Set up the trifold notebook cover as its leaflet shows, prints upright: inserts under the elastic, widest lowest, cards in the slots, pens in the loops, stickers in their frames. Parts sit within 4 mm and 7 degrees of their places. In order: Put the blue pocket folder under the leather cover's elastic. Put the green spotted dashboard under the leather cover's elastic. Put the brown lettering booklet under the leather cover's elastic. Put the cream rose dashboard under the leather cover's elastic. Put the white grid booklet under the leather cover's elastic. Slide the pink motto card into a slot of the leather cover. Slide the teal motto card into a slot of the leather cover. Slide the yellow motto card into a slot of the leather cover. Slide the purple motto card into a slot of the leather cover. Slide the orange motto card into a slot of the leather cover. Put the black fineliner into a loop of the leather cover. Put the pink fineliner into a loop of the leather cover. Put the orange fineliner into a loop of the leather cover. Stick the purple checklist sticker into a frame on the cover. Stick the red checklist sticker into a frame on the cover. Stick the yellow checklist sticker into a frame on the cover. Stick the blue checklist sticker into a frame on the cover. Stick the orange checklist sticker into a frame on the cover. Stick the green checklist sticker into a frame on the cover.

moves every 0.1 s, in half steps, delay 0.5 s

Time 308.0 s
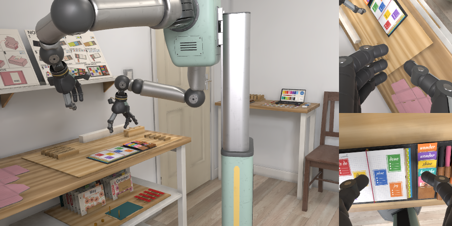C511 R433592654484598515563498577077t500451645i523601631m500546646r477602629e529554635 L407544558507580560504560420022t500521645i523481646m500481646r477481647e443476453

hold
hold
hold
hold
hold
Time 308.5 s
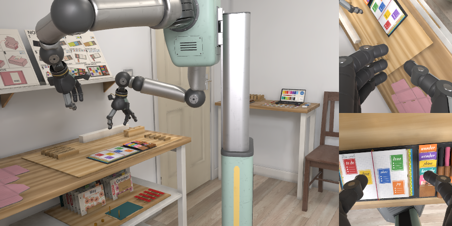C511 R433588653481597515563500577079t500451645i523601631m500548646r477602629e530554634 L407544558507580560504560420022t500521645i523481646m500481646r477481647e443476453

hold
hold
hold
hold
hold
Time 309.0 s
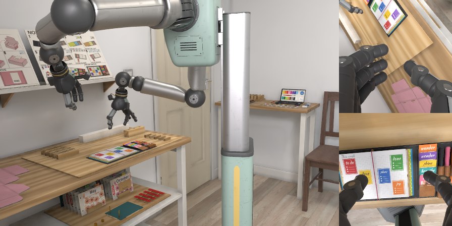C511 R433588653482597515563500577079t500451645i523601631m500548646r477602629e530554634 L407544558507580560504560420022t500521645i523481646m500481646r477481647e443476453

hold
hold
hold
hold
hold
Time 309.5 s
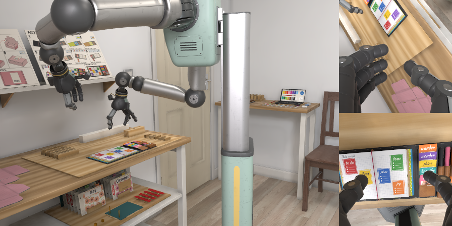C511 R433588653482597515563500577079t500451645i523601631m500548646r477602629e530554634 L407544558507580560504560420022t500521645i523481646m500481646r477481647e443476453

done
